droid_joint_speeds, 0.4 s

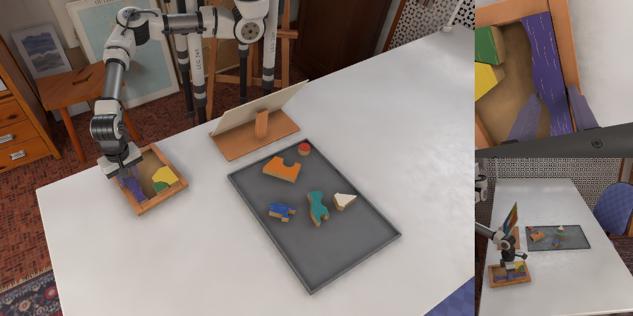R joints 103 97 -106 86 -81 75 -37, 509 -505 37, 0 0 -100, 30 -95 0, 37. Torso joints 575. Base. Camera 1191 -417 852, -60 24 -77, 38 93 -1

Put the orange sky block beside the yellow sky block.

[-0.06, 0.15, 0.13, 0.19, 0.11, 0.11, 0.07, 0.32, 0.000, 0.000, 0.000, 0.000]
